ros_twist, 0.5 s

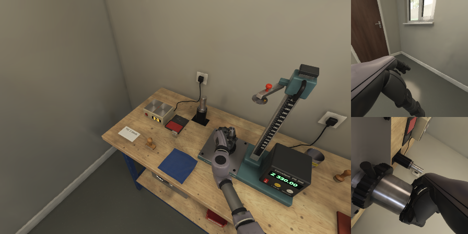R 676 -439 1058, 32 -94 -14, 95 32 3, 49, tips 15 13 124, 23 80 125, 5 73 126, -12 43 56, -28 40 51. L 216 322 865, 52 24 -82, 32 -95 -8, 96, tips 15 12 123, 26 -105 124, 5 -106 125, -16 -106 122, -40 -102 103. Base. Head -16 45. Camera 238 -22 1714, 68 -19 -70, -27 -96 0

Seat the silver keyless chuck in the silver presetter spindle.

right_twist: {linear: {x: 0.000, y: 0.001, z: 0.003}, angular: {x: -0.01, y: -0.01, z: 0.00}}
right_gripper: {position: 0.052}
right_thumb: {thumb_x: 0.000, thumb_y: -0.094, thumb_z: 0.030}
right_index: {index_x: 0.004, index_y: 0.057, index_z: 0.014}
right_middle: {middle_x: 0.000, middle_y: 0.030, middle_z: 0.009}
right_ring: {ring_x: 0.000, ring_y: 0.000, ring_z: 0.000}
right_little: {little_x: 0.000, little_y: 0.000, little_z: 0.000}
left_twist: {linear: {x: 0.000, y: 0.000, z: 0.000}, angular: {x: 0.00, y: 0.00, z: 0.00}}
left_gripper: {position: 0.096}
left_thumb: {thumb_x: 0.000, thumb_y: 0.000, thumb_z: 0.000}
left_index: {index_x: 0.000, index_y: 0.000, index_z: 0.000}
left_middle: {middle_x: 0.000, middle_y: 0.000, middle_z: 0.000}
left_ring: {ring_x: 0.000, ring_y: 0.000, ring_z: 0.000}
left_little: {little_x: 0.000, little_y: 0.000, little_z: 0.000}
cmd_vel: {linear: {x: 0.000, y: 0.000}, angular: {z: 0.000}}
head: {pan: 0.00, tilt: 0.00}
